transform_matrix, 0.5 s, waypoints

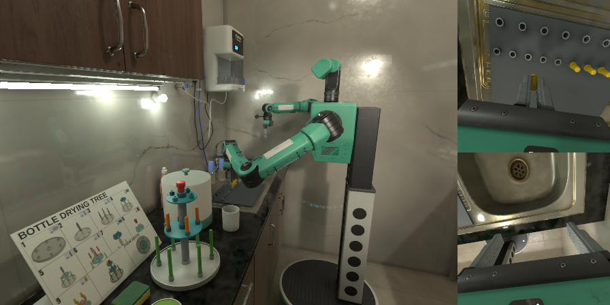R 477 -451 288, 0 1 -100, -1 -100 -1, 110. L 590 104 103, 1 1 -100, 0 -100 -1, 10. Base. Camera 120 1424 609, 33 -91 -23, -94 -34 -2
right matrix: 1.000 -0.012 0.000 0.477 -0.012 -1.000 0.006 -0.451 0.000 -0.006 -1.000 0.288; gripper: 0.110
left matrix: 1.000 -0.003 0.010 0.590 -0.003 -1.000 0.006 0.104 0.010 -0.006 -1.000 0.103; gripper: 0.010
base: 0.000 0.000 0.000

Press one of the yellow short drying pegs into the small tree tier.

right matrix: 1.000 -0.012 0.001 0.476 -0.012 -1.000 0.005 -0.451 0.001 -0.005 -1.000 0.288
left matrix: 1.000 -0.004 0.003 0.534 -0.004 -1.000 0.007 0.283 0.003 -0.007 -1.000 0.179; gripper: 0.000
